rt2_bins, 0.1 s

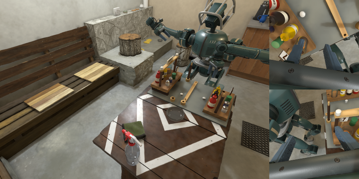R 325 -257 340, -25 79 -57, 95 30 0, 92. L 401 216 204, -1 1 -100, -56 -83 0, 46. Base. Camera 1406 485 784, -52 -58 -63, -73 68 -3

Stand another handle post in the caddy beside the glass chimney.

0 128 128 128 128 128 128 41 121 110 131 128 128 116 149 128 128 128
